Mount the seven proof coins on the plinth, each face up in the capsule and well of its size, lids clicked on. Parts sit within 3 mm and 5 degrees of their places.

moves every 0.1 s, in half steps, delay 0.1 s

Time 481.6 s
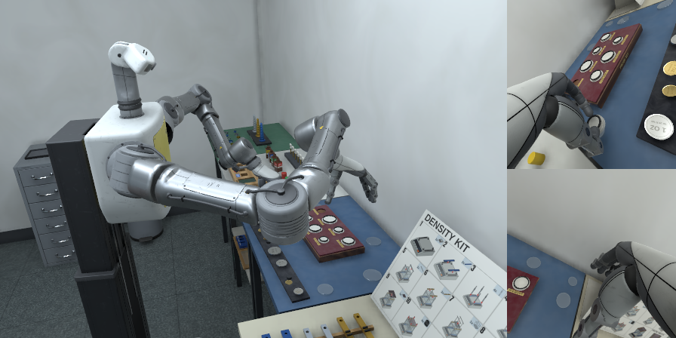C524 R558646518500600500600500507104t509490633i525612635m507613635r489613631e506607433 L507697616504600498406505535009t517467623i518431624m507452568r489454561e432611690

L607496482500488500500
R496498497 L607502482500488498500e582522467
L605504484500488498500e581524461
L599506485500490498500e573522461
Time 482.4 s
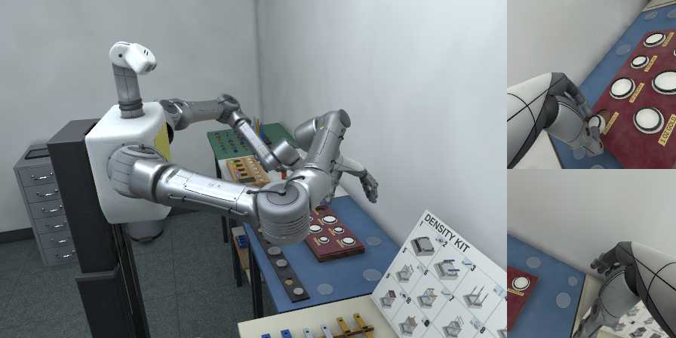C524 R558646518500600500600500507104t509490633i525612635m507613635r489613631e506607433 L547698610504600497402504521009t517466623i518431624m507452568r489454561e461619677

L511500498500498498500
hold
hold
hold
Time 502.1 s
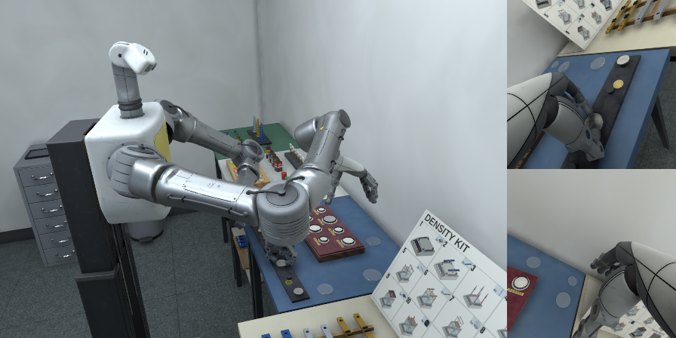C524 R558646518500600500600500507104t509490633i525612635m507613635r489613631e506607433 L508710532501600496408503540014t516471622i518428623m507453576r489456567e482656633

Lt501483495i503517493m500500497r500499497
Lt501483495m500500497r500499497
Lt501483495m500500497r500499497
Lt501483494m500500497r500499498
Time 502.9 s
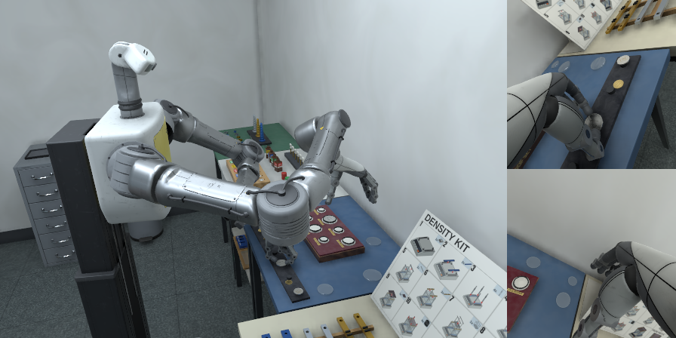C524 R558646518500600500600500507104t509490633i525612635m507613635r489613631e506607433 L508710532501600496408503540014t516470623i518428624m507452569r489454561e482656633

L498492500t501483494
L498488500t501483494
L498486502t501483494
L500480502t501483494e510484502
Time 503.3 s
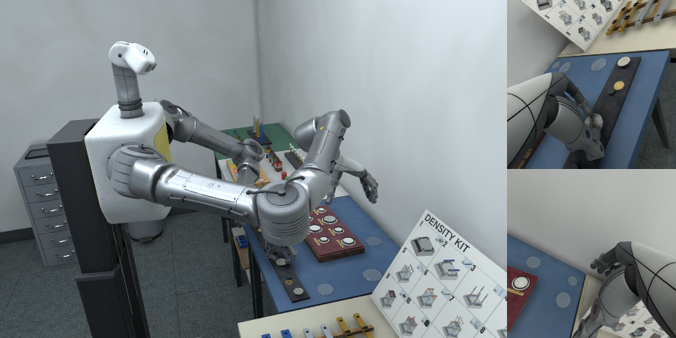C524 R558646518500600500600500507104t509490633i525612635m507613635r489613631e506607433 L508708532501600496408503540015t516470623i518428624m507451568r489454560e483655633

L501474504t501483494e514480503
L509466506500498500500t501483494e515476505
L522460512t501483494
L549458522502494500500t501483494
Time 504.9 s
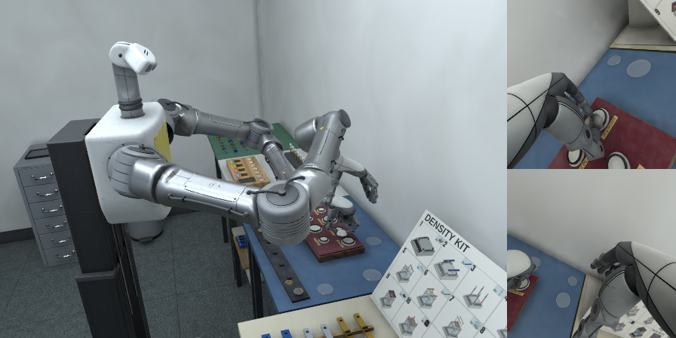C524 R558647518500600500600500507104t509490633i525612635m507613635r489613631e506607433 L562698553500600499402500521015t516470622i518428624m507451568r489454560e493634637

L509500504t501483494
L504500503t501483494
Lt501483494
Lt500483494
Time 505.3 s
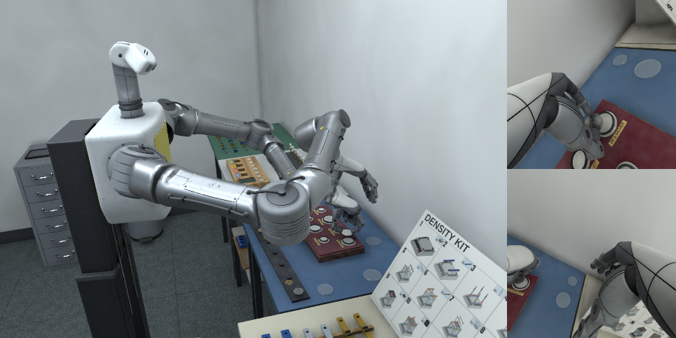C524 R558646518500600500600500507104t509490633i525612635m507613635r489613631e506607433 L565699555501600499402501520015t516470622i518428624m507451568r489454560e493635636

Lt500483494
Lt500483494
Lt500483494
L496498497t500483494
L500504490t500483494
L502512482t500483494
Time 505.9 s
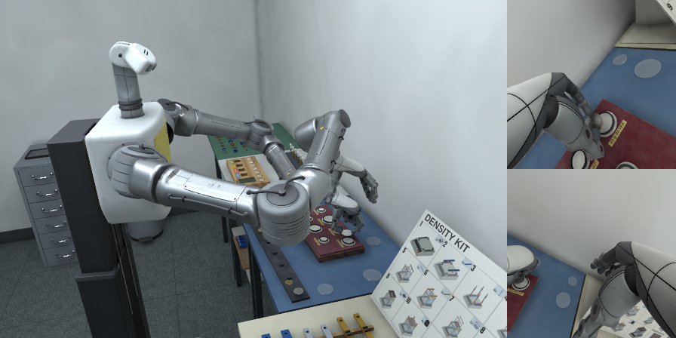C524 R558646518500600500600500507104t509490633i525612635m507613635r489613631e506607433 L565699554501600499402501520015t516470623i518428624m507451568r489454560e493635636

L501516484t500483494
L500516492t500483494
L498512500t500483494
L498508502t500483494
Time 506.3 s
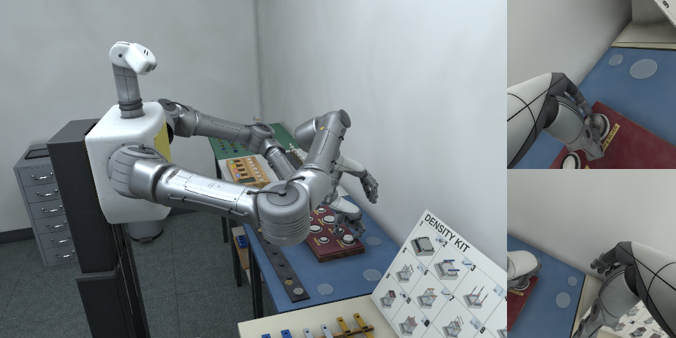C524 R558647518500600500600500507104t509490633i525612635m507613635r489613631e506607433 L566703552501600500402501520015t516470622i518428624m507451568r489454560e494637633

L498506502t500483494
L498504500t500483494
Lt500483494
Lt500483494
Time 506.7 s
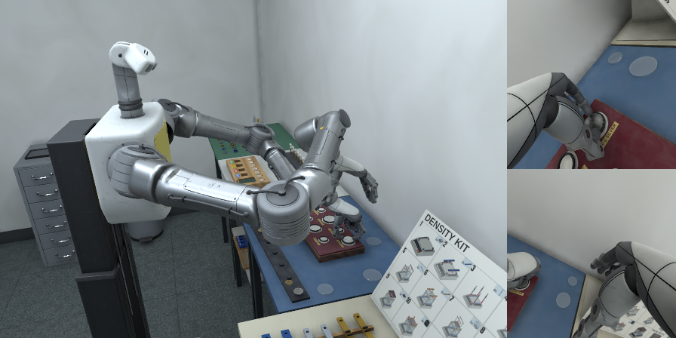C524 R558646518500600500600500507104t509490633i525612635m507613635r489613631e506607433 L566704552501600500402501520015t516470623i518428624m507451568r489454560e493638632

Lt500483494
Lt500483494
Lt500487496i502513495
Lt500496499i501505499
Lt500501500i500499500
hold
Lt500502500i500498500
Lm500501502r500501502
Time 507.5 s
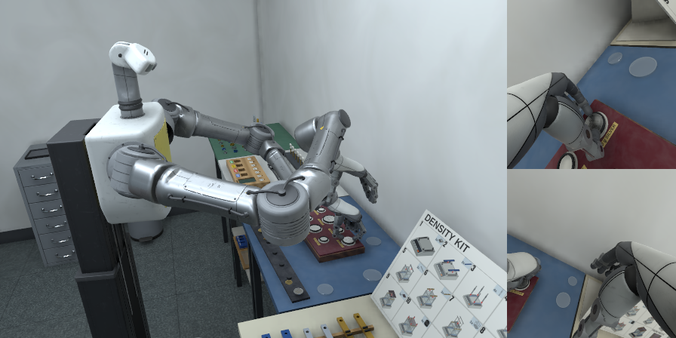C524 R558646518500600500600500507104t509490633i525612635m507613635r489613631e506607433 L566704552501600499402501520015t516471623i518428624m507451568r489454560e493638632

hold
L496498501
L493496503m500500501
L491496502
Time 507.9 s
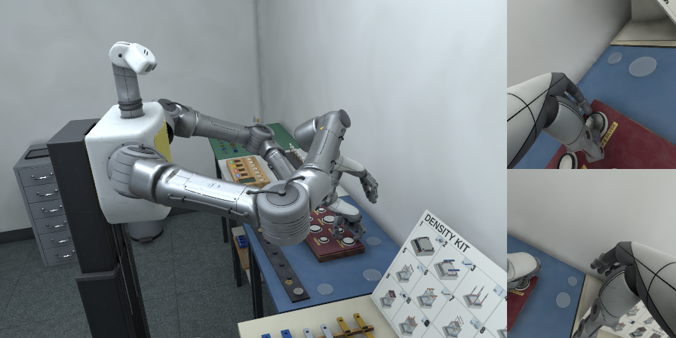C524 R558646518500600500600500507104t509490633i525612635m507613635r489613631e506607433 L566704552501600499402501520017t516472623i518426624m507452569r489455562e493638632

Lm500500503r500501503
L493498503m500501506r500501505
L493498503m500501507r500501506
Lm500500506r500501506
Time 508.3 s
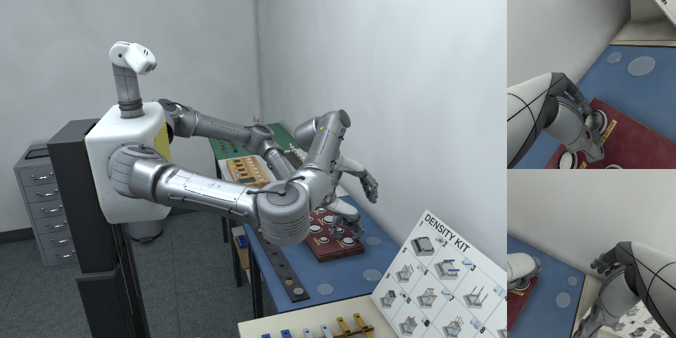C524 R558646518500600500600500507104t509490633i525612635m507613635r489613631e506607433 L565704552501600499402501520017t516473623i518426624m507453574r489456566e493638633

Lm500500504
Lm500500503
Lr500500501
hold
L498494500
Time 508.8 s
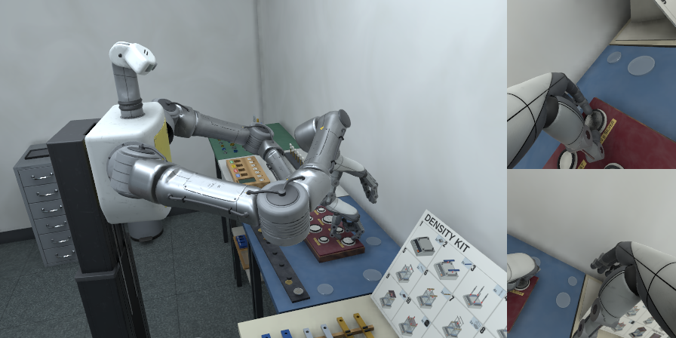C524 R558646518500600500600500507104t509490633i525612635m507613635r489613631e506607433 L564704552501600499402501520017t516473623i518426624m507453580r489457571e493639633

L500490500
L500480500e509484498
L498474502
L496466501
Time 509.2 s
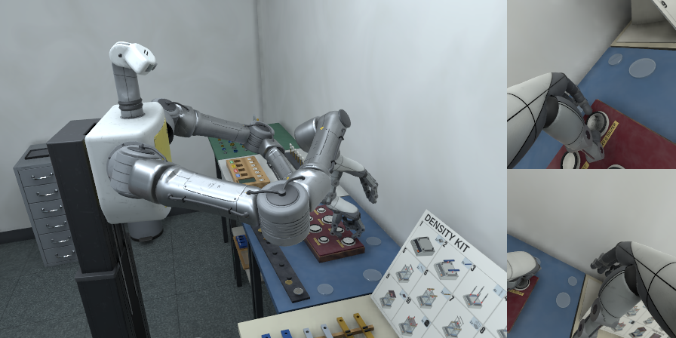C524 R558646518500600500600500507104t509490633i525612635m507613635r489613631e506607433 L565701552501600499402501520017t516473623i518426624m507453580r489457571e493637633

L496466501
L496476499
hold
hold
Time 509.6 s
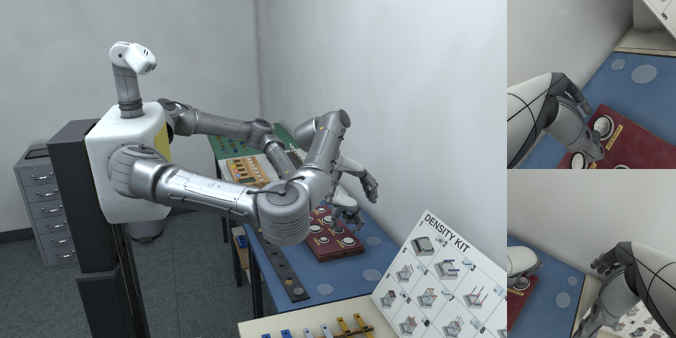C524 R558646518500600500600500507104t509490633i525612635m507613635r489613631e506607433 L564696552501600499402501520017t516473623i518426624m507453580r489457571e494634635

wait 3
Re500500502 Le502492492
R498500502e500496502 Le500490492
Re500492502 Le498488489
Re498492502 L498502502e496492489
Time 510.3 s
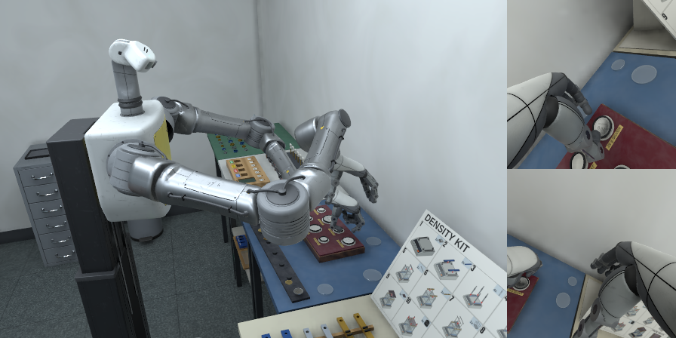C524 R558646518500600500600500507104t509490633i525612635m507613635r489613631e506606433 L564696552501600499402501520017t516473623i518426624m507453580r489457571e494632634

Re498488502 Le496488487
Re498486502 Le494486487
Re498484502 Le494484487
Re496482501 Le494482487
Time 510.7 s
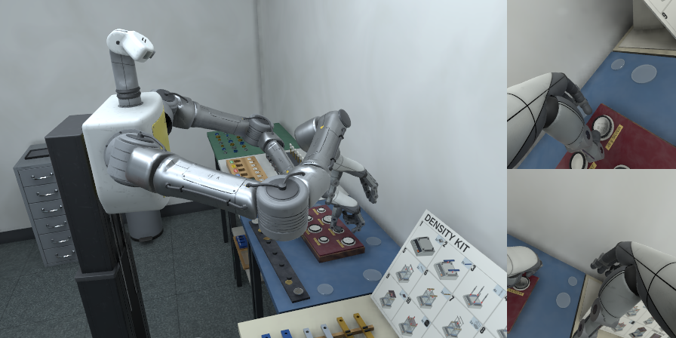C524 R558647518500600500600500507104t509490633i525612635m507613635r489613631e505603433 L564697552501600500402501520017t516473623i518426624m507453580r489457571e493630633

Re496482501 Le493484484
Re495482503 Le493482484
Re495482503 Le493482482
Re497482504 Le493482482
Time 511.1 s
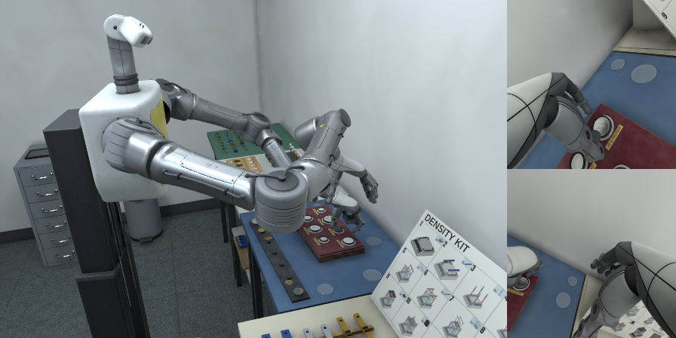C524 R558647518500600500600500507104t509490633i525612635m507613635r489613631e504599433 L565697552501600500402501520017t516473623i518426624m507453580r489457571e491626631

Re495482503 Le493484482
Re497484504 Le495484485
Re497486504 Le495486485
R496498499e497490504 L496496501e497488485
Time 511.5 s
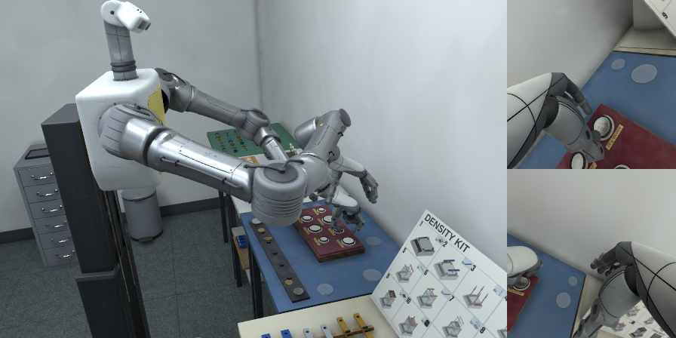C524 R558647518500600500600500507104t509490633i525612635m507613635r489613631e504595433 L565697552501600500402501520017t516473623i518426624m507453580r489457571e490622628

Re497490504 Le496490487
R498496502
R498496502e501496504 Le500494490
hold
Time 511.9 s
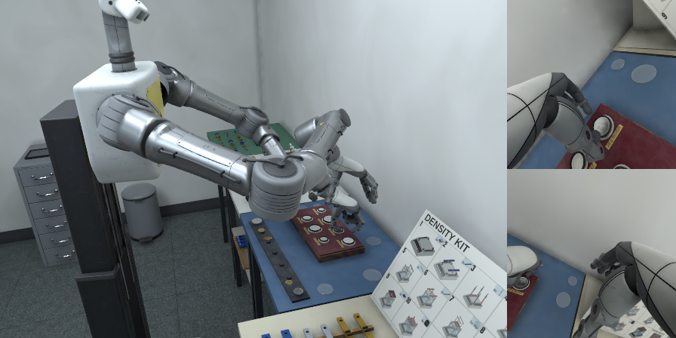C524 R558647518500600500600500507104t509490633i525612635m507613635r489613631e503592433 L564696552501600500402501520017t516473623i518426624m507453580r489457571e488620627

hold
L498498500
hold
hold
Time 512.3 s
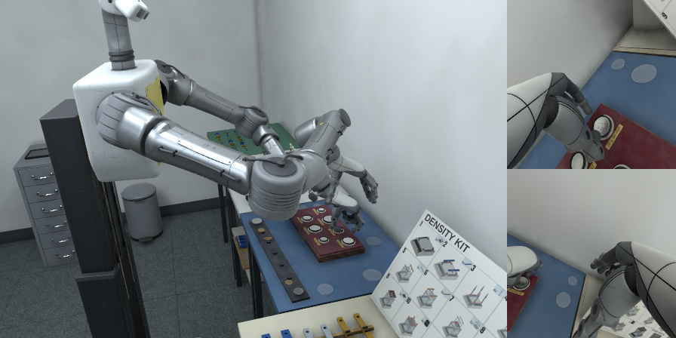C524 R558647518500600500600500507104t509490633i525612635m507613635r489613631e503592433 L564696552501600500402501520017t516473623i518426624m507453580r489457571e488619627

L482496511500498500500t500501500i500499500
L463494523500496500500t499504500i499496500
L435492542500494500500t499505500i499495500
L414490554498494500500
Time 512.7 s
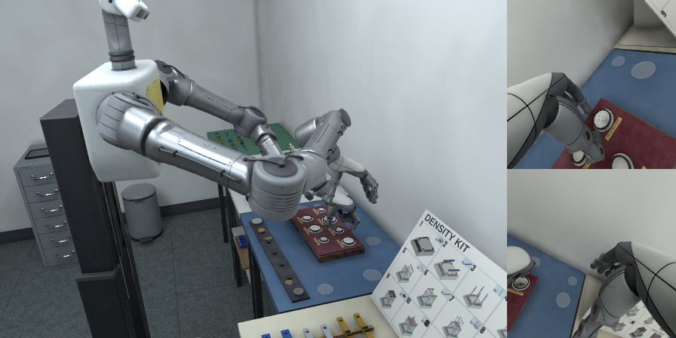C524 R558647518500600500600500507104t509490633i525612635m507613635r489613631e503592433 L560696555501600500402501518020t516475623i517424624m507453580r489457571e487620630

L402492564498494500500e447506581
L399494566500492500500e444502579
L400498564500492500500e439504573
L400504564500492500500e433506570
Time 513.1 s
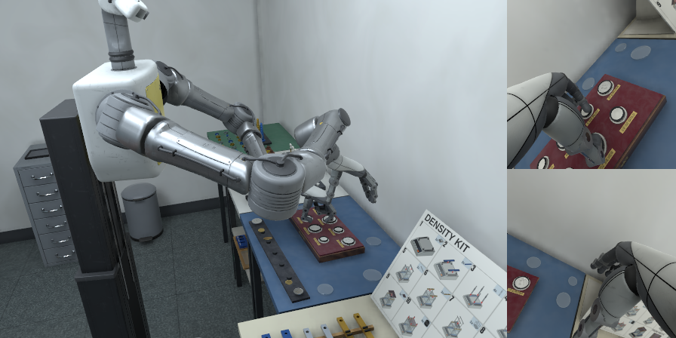C524 R558646518500600500600500507104t509490633i525612635m507613635r489613631e503592433 L540694567502600499401502513024t515477623i517421624m507453580r489457571e476621646

L400506564500494502500e430504568
L400508564500492502500e424502563
L400510564498492502500e421498558
L400514564498492500500e420496556
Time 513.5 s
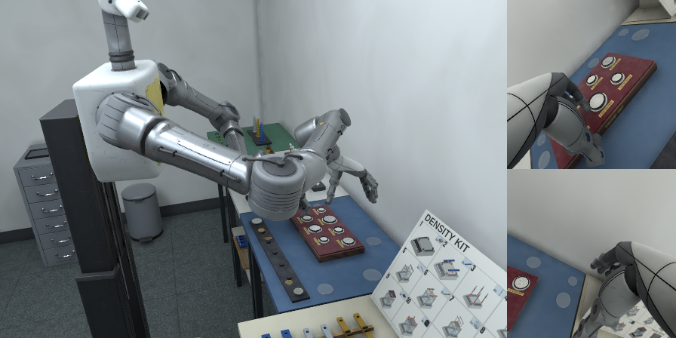C524 R558646518500600500600500507104t509490633i525612635m507613635r489613631e503592433 L521696580503600498400503508024t515478623i517421624m507453580r489457571e460623660

L400518564500494500500e418494553
L400518562500492500500e417492549
L407518559500492500500e418488543
L416516553500494500500e426484536
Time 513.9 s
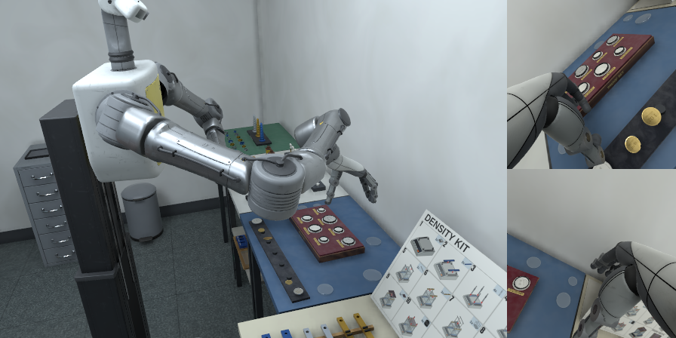C524 R558646518500600500600500507104t509490633i525612635m507613635r489613631e503592433 L501699593503600497400503502024t515478623i517421624m507453580r489457571e443621671

L435514538500496502500e446486526
L457510524e466490516
L477506514500498500500e484494509
L486502507
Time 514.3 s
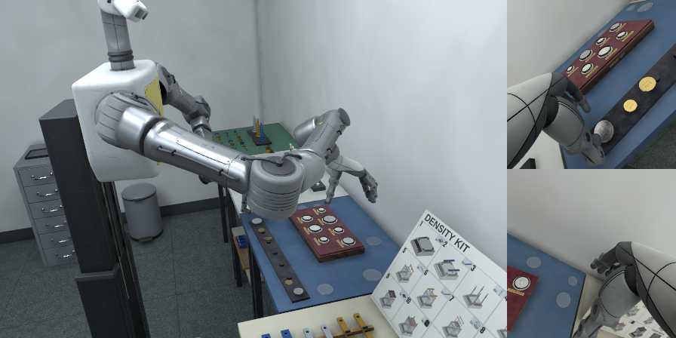C524 R558646518500600500600500507104t509490633i525612635m507613635r489613631e503592433 L489702600503600497400503500024t515478623i517421624m507453580r489457571e430619677

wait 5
L498498498
hold
L498498498
hold
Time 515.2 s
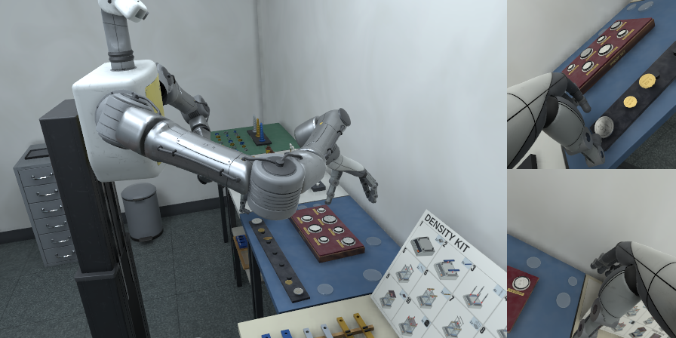C524 R558646518500600500600500507104t509490633i525612635m507613635r489613631e503592433 L488702601503600497400503499024t515478623i517421624m507453580r489457571e429618678

hold
L501512494
L502526490
L502530490
L501524494
